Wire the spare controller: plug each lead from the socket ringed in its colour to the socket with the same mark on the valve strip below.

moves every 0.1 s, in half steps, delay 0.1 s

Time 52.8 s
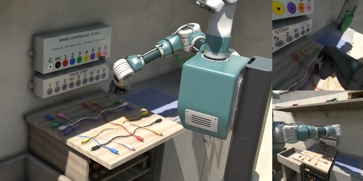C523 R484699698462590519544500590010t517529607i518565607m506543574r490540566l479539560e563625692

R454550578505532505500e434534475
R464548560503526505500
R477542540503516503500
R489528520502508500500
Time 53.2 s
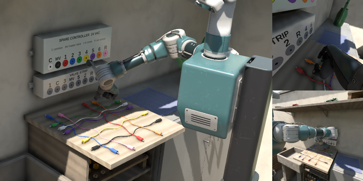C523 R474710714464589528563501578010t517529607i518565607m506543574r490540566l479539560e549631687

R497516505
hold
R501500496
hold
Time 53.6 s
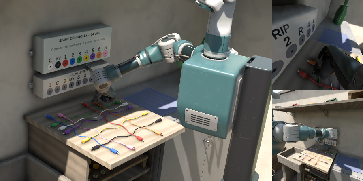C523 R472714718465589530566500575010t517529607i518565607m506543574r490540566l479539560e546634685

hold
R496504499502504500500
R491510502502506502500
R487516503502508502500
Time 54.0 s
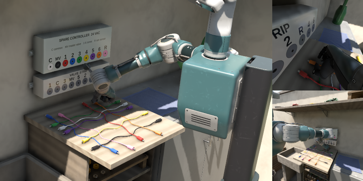C523 R472715718465588531567500574010t517529607i518565607m506543574r490540566l479539560e545635685

R487520505502508500500
R489522502502506500500
R496520501t500502500i500498501
R500512500t500502499i500498500m500500499r500500499l500500499
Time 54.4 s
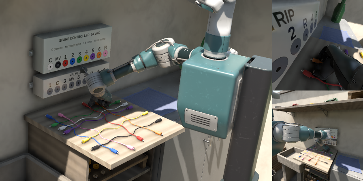C523 R469720719466588534571500571010t517529607i518565607m506543574r490540566l479539560e541639682

R502508498t500501500m500501500
Rt500502499i500498499
Rt500504499i500496499m500500498r500501498l501500498
Rt500506498i501495498m500500497r500500497l501500497
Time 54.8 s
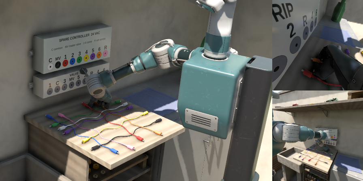C523 R469721719466588534571500571007t518531605i518563607m506544574r490540565l478539559e540640681

Rm500500497r500500497
Rt500504499i501496499m500500497r500500497l501500497
R501504496m500500497r500500497
Rm500500497r500500497l500500498
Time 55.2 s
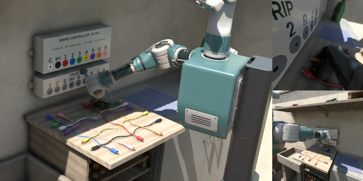C523 R469721719466588534571500571002t519535604i519560606m506544570r491540561l479539555e540640681

Rt499504499i500496499m500500497r500500497l500500498
Rm500500497l500500498
hold
Rt500504499m500500497r499501498l500501499
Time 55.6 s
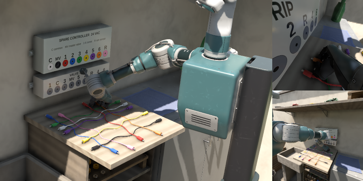C523 R469721719466588534571500571001t518536604i518560606m506544565r491540558l479539553e540640681

Rt500506498i501494498m500501498r499501499
R506502493t501512495i502488495m500501499r499502500l500501500
R510496490t502517491i503484491r500502500l500501499
R518480492r500501499e515480514
R527460498500498500500t502518490i504483491m500500499r500501499l500501499
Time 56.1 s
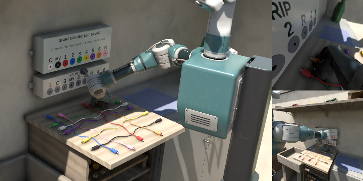C523 R470721718466588534570500571000t518536605i519559606m506545564r490542557l478541552e541640682

R538436515500496500500t501514493i502486493r500501498l500501499
R544422532500494500500t501509495i502490495m500501498l500501499
R547416545500494500500t500507496i501493496
R544420551500492500500e568452526
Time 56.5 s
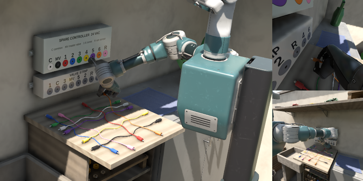C523 R478707724465588533568500573001t518536606i519559607m506546562r490543556l478542550e551632688

R534432549500492500500m500499501
R519450541
R503476531
R491494523500504500500
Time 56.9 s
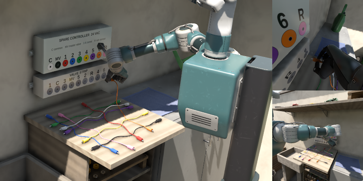C523 R484694734464588531565500576001t518536605i518559607m506545563r490543555l478542550e562624692

R489502512
R493502505
hold
hold
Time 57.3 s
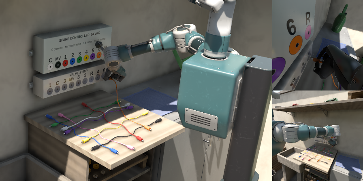C523 R482695737464588531566500575001t518536605i518559607m506545563r490543555l478542550e560624692

hold
hold
hold
hold
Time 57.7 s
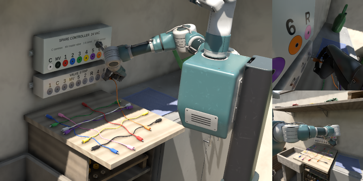C523 R482695737464588531566500575001t518536605i518559607m506545563r490543555l478542550e560625692

R500498498500502500500
hold
hold
R503498497
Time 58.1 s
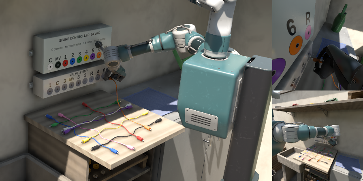C523 R482695737465588532567500574001t518536605i518559607m506545563r490543555l478542550e560625691

hold
hold
hold
R498498500
R496496501500502498500
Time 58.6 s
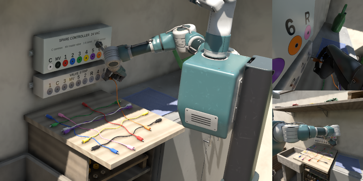C523 R482695737465588532567500574001t518536605i518559607m506545563r490543555l478542550e560625691

R494496501498504498500
R494494501498504498500
R495496503500504500500
R495496503t501509496i501492496
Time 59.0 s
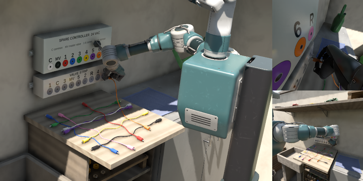C523 R481694738467589532569500573001t518536605i518559607m506545563r490543555l478542550e557625691

R496498501
R496498501502500500500
R496498501502500502500
R498498500502500502500i502492496
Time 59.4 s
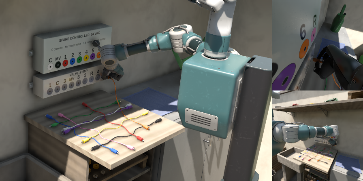C523 R480694739467588532569500572001t518536605i518559607m506545563r490543555l478542550e556625690

R498498502502500502500t502511494i502490494
R496498501t502513493i502488493
R496498501502500500500t503515491i503486492
Rt503517490i503484491
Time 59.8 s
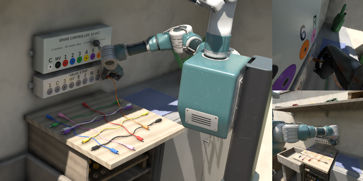C523 R479694739465588533569500572001t517536605i518559607m506545563r490543555l478542550e556625690

Rt504519488i504482489
hold
Rt504520488i504481488
R496498501t504520487
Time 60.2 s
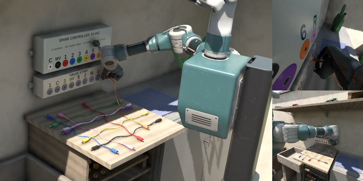C523 R479694739465587534569500572000t517536605i518559607m506545563r490543555l478542550e556626690

R495498503
R493498505
R491498504
R490498506
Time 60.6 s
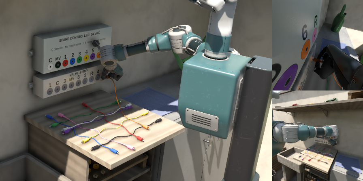C523 R479694739465587534570500572000t517537605i518559607m506545563r490543555l478542550e555626690

R490498506
R490498506
R488498508
hold
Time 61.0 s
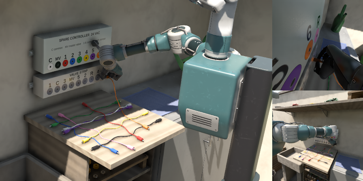C523 R478694740466588534570500572000t517537605i518559607m506545563r490543555l478542550e554626689

hold
R492498506t503513493i503487493
R495498505t501503499i501496499
Rt500499500i499500500
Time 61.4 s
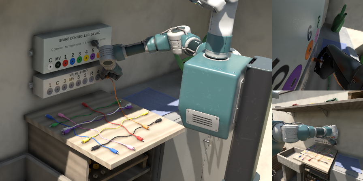C523 R478694740465587534570500572000t517537605i520559608m506545563r490543555l478542550e553626689

R496498501t500498500i496501499
R501498496t501498500i499502499
R508496490500500498500t501497501i499502499
R517486481t500497501i499502500
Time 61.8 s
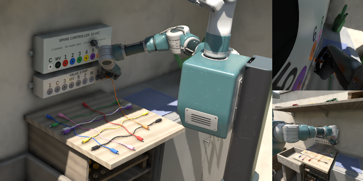C523 R477695741465587534569500572004t516535605i518561608m506545563r490543555l478542550e553626689

R521478472t500498500i499502500e523482507
R519472453500492500500t500498500i500502500m500500501r500499501l500499501e530480511
R509474434500482500500t501498500m500499505r500498504l500498503
R489486411498466500500t501498501m500500506r500497505l501498506
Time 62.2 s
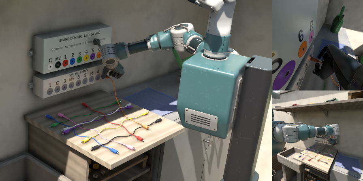C523 R480691735465587533568499573008t516532605i518564607m506545563r490543556l478542550e558623691

R470502397498452500500t501498501m500500506r500499506l501499504e516492504
R455518391498442500500m500500506e504498501
R449530390500438500500m500499505r500500502l500500502e498506500
R448536392500436500500r500500502e492512498
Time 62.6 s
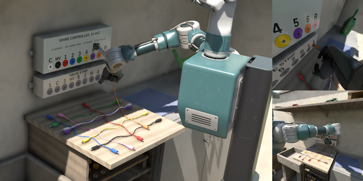C523 R475691715456588520541500591011t517529606i518565607m506544571r490541562l478540556e563621692

R448536394498434500500r500500502e486510497
R448536394498434500500m500500501r500500502l500500502e482512496
R448536392500436500500r500500502
R450536392500436500500e473514492
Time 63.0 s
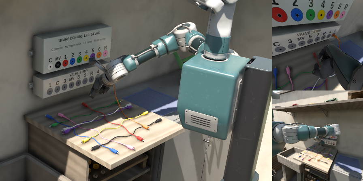C523 R463699691453588498494500600010t517529606i518565607m506543574r490540565l478540558e559624691

R452534393500436500500l501499501e466512488
R454532393500438500500e460514485
R457532398498442500500e457516482
R467534419498454502500e463516483
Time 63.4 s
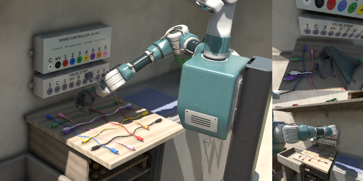C523 R453707668460589477450499586010t517529606i518565607m506543574r490540566l479539559e552626689

R478534442500468502500
R489526469500482500500
R496516489
hold
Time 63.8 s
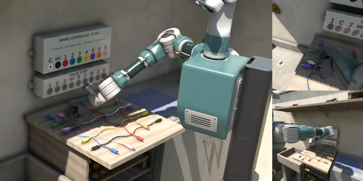C523 R447713654467588467429500570010t517529606i518565607m506543574r490540566l479539559e545630686

hold
hold
hold
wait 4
R497500495t500505500i500496500
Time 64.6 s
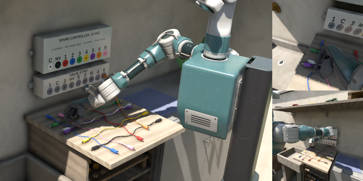C523 R447714654467588467429500570010t517529606i518565607m506543574r490540566l479539559e545630686

R495502493
R492502488500498500500i500496500
R491502486t500502500i501496500
R489504485i501496500
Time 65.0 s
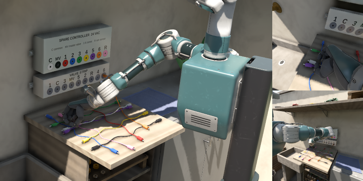C523 R446715653467588466428500570004t518534606i518561607m506543574r490540566l479539559e544631685

R491506486500498500500t500502500i500495500
R492506488t500503500i500495500
R496506491t500503500i500495500
R497508495t500503500i501495500
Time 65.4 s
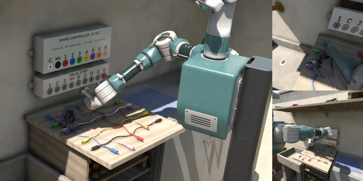C523 R444716650468588466428500569000t518536607i519555608m506543574r490540566l479539559e542632684

R498508502t500503500
R493504511t500503500i500498500
R490502516t500498501i499506500
R492498517t499490501i498511499e496492499
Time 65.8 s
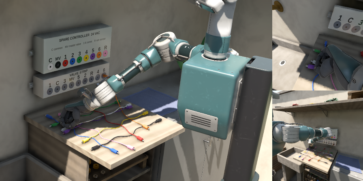C523 R443717652468588466428500569000t518540606i519552608m506543574r490540566l479539559e541633683

R499492514t499485502i499512500e502488502
R508490512t498486501i499508500e509490506
R514492511t499494499e516492510
R514494511t500502499e511494507
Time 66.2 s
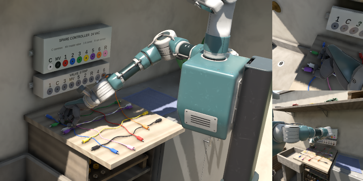C523 R443716655468588466428500569014t517525607i518565608m506543574r490540566l479539559e541631684

R510496508
R505498503
Rt500501500
Rt500501500
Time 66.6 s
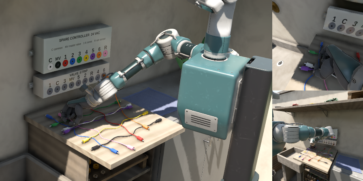C523 R444716657468588466428500569011t517528607i518565608m506543574r490540566l479539559e544630685

hold
R501498496
R500498490495500495500
R500500482489502487500
R499504475482504482500e471476485
R498508473478504479500e469482483
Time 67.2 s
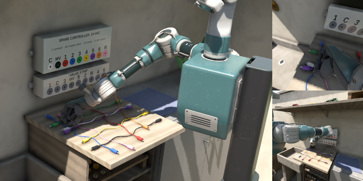C523 R445716655471588462428506569011t517529607i518565608m506543574r490540566l479539559e542628684

R497512477485502484500e478498487
R499516487494500492500t500502500i500498500e484510490
R501516494t500502499i500498499m500500499e491508494
R503510497t500502500i500498500m499500500e497508497
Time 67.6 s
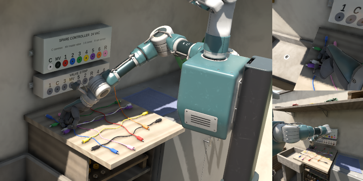C523 R444719651480586453431522569010t517529607i518565608m506543574r490540566l479539559e537627681

R503508497t500501500i500498500m500501500
Rt500503500i500496499m500500498r500500498l500500498
Rt500505498i501494497m500500497r500500497
Rt499500501i500498500m500500501r500500501l500500501
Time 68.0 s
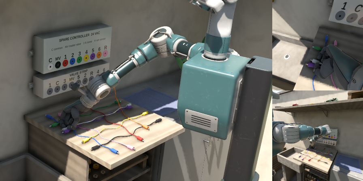C523 R444719651480586453431522569006t518532605i518562607m506544573r490540566l479539559e537628681

Rt499502502i500497502r500500502
Rt500499501i500500501l500500501
Rt500502500i500497499m500500499r500500498l500500498
Rt500505498i501494497m500500497r500500497l501500497
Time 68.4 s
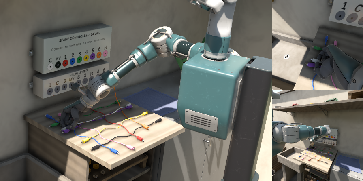C523 R444719651480586453431522569002t518535606i518559608m506543574r490540566l479539560e537628681

Rm500500497r500500497
Rm500500497r500500497l501501497
Rm500500497r500500497
Rt500506497m500500497r500500497l500500498
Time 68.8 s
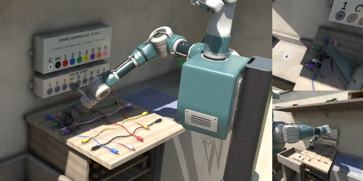C523 R444719651480586453431522569002t518535606i518559607m506543570r490540562l479539556e537628681

Rm500500497r500500497l500500498
hold
Rm500500497r500501497l500501498
hold
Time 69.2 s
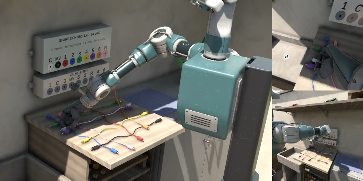C523 R444719651480586453431522569002t518535606i518559607m506544567r491540559l479540553e537628681

R503506497
R502506498503500503500m500501498r499501499l500501499
R503504503508500508500
R503502507513500513500
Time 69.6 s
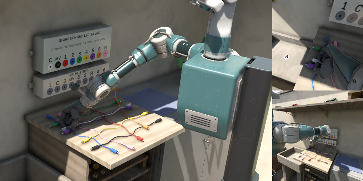C523 R444720651479586454430520569002t518535606i518558607m506544564r490541557l479541552e537628681

R500502510517500516500t500504498i501496498r500501499
R501502506515500514500t500501499i500499499r501500500
R502502502510502510500t500499500i500501500r500499500
R500502498506502508500t500498500e506510501
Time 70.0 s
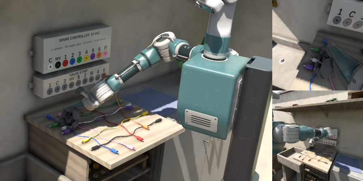C523 R443720653471588463429506570002t518535606i519558607m506545563r490542556l478541551e541634683

R500504498505500505500t500497500i500503500
R500504498505500505500
R500506498
R503506497t499499501
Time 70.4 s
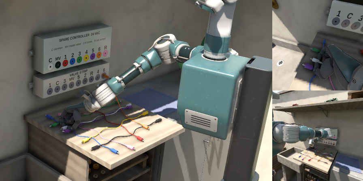C523 R443720654467588466429501571006t518532605i518561607m506545563r490541556l478541551e542636683

R503506497502500500500
hold
Rt499499502
R501506496t499501501i500499501m500499511r500499510l501498508
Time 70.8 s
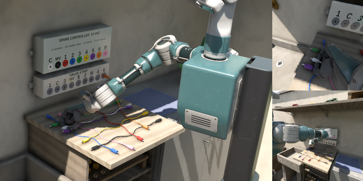C523 R443721654466588467429499571006t518532605i518562607m506545563r490541556l478541551e542636683

Rt499504501i500496501
hold
Rt499504501i500496501
Rt500501499i500499499
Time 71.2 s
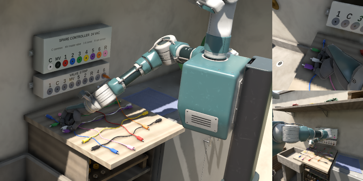C523 R443720654466588467429499571003t518534606i518559608m507543573r490540566l479539559e542636683

Rt500504498i501496498m500500498r500501498l500500498
Rt500506497i501494497m500500497r500500497
Rm500500497r500500497l500500497
Rm500500497r500500497
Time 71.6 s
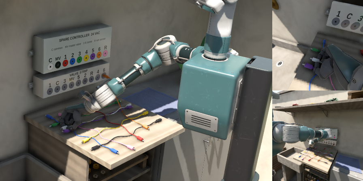C523 R443721654466588467429499571002t518535605i519558607m507543572r490540564l479539558e542637683

Rm500500497r500500497l501501498
hold
Rm500500497r500500497l500501498
hold
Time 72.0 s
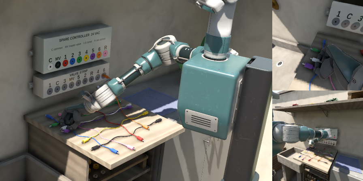C523 R443721654466588467429499571001t518535605i518558607m507544568r490540560l479540555e542637683

Rt500507497i501493497m500500497r500501497l500500498
R506502499t501514493i502487493m500501498l500501498
R511496505500502500500t502519490i504483490m500501498
R513480515500512500500t502519489i501482489m500501498r500501499l500501499
R513462525500526500500l500500499
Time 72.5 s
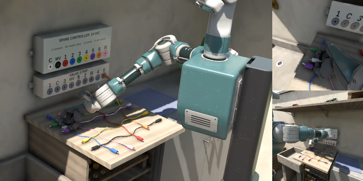C523 R444720654466588467430499571000t517536606i524557607m507544565r490541558l478542552e543636684

R506450530500546500500t503515492i502486492r500501499l500500499e500484502
R498448534500562500500t502511495i502490495m500501498r499501498l500501498e483482494
R492450535502570500500t502510495i502491495e467488484
R490454537502574498500t502512494i502489494m500500499r500501499e456494476
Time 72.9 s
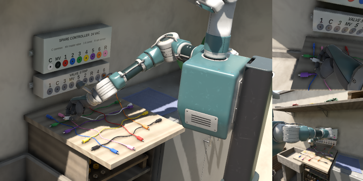C523 R445711662458588479455500589001t517536606i518558607m507545563r490542556l478542551e543633684

R488454536502578498500t502514492i502487493m500499501r500501500l500499501e448496468
R488456536502578500500t502516491i503486492e439498460
R485456538502576500500t503518490i503484490
R483454537502576500500t504519488i501483489
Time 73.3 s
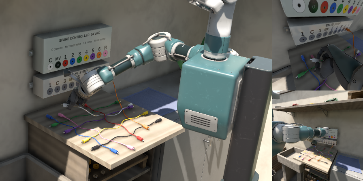C523 R443702671453588504509500600000t516536606i522557608m507545562r490543556l478542551e533632678

R484460535500570500500l501500500
R480468532500560500500
R479482528502544500500t504518489i504484490
R481496522502526500500t503513493i503488493m500501499e463504457
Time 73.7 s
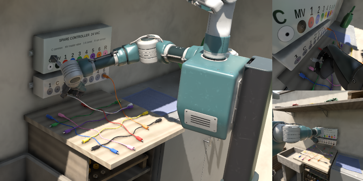C523 R439694680461588526556500583000t517536606i518557607m507545563r490543556l478542551e521633668

R487504513502512500500t502509496i501492496r500501499l500501499
R490502506500506500500i502492496
R498502502
Rt502509495m500499501l500499501
